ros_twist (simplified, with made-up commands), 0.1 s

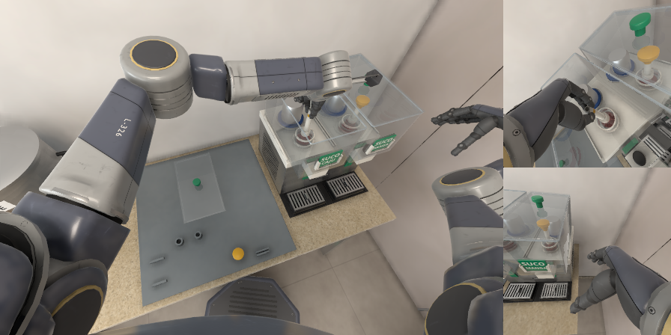R 561 -497 356, -4 50 -87, 100 8 0, 96, tips 15 -12 123, 21 106 124, 4 106 125, -13 107 122, -28 104 102. L 605 -122 368, 4 -7 -100, -99 -14 -3, 7, tips 15 -34 124, 24 -55 126, 7 -57 125, -10 -43 56, -22 -42 51. Base. Head 6 57. Camera 105 4 819, 54 5 -84, 10 -100 0

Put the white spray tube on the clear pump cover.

right_twist: {linear: {x: 0.000, y: 0.000, z: 0.000}, angular: {x: 0.00, y: 0.00, z: 0.00}}
right_gripper: {position: 0.096}
right_thumb: {thumb_x: 0.000, thumb_y: 0.000, thumb_z: 0.000}
right_index: {index_x: 0.000, index_y: 0.000, index_z: 0.000}
right_middle: {middle_x: 0.000, middle_y: 0.000, middle_z: 0.000}
right_ring: {ring_x: 0.000, ring_y: 0.000, ring_z: 0.000}
right_little: {little_x: 0.000, little_y: 0.000, little_z: 0.000}
left_twist: {linear: {x: 0.003, y: -0.005, z: -0.028}, angular: {x: 0.00, y: 0.00, z: 0.00}}
left_gripper: {position: 0.000}
left_thumb: {thumb_x: 0.000, thumb_y: 0.000, thumb_z: 0.000}
left_index: {index_x: 0.000, index_y: 0.000, index_z: 0.000}
left_middle: {middle_x: 0.000, middle_y: 0.000, middle_z: 0.000}
left_ring: {ring_x: 0.000, ring_y: 0.000, ring_z: 0.000}
left_little: {little_x: 0.000, little_y: 0.000, little_z: 0.000}
cmd_vel: {linear: {x: 0.000, y: 0.000}, angular: {z: 0.00}}
head: {pan: 0.00, tilt: 0.00}
